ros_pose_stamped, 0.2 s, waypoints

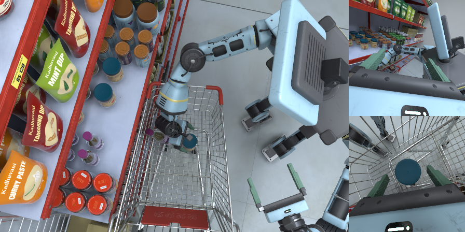R 523 -153 612, -33 37 -87, 75 66 -1, 101. L 459 141 1220, -23 -97 -7, -97 22 11, 110. Camera 737 68 2257, -13 -21 -97, -85 53 0
right_pose: {position: {x: 0.5235, y: -0.1528, z: 0.6123}, orientation: {x: -0.402, y: -0.879, z: -0.103, w: 0.236}}
right_gripper: {position: 0.1009}
left_pose: {position: {x: 0.4595, y: 0.1405, z: 1.2198}, orientation: {x: 0.484, y: -0.547, z: 0.396, w: 0.556}}
left_gripper: {position: 0.1100}

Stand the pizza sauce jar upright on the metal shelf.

right_pose: {position: {x: 0.5196, y: -0.1455, z: 0.5858}, orientation: {x: -0.402, y: -0.879, z: -0.103, w: 0.235}}
right_gripper: {position: 0.0994}
left_pose: {position: {x: 0.4594, y: 0.1408, z: 1.2199}, orientation: {x: 0.484, y: -0.547, z: 0.396, w: 0.556}}
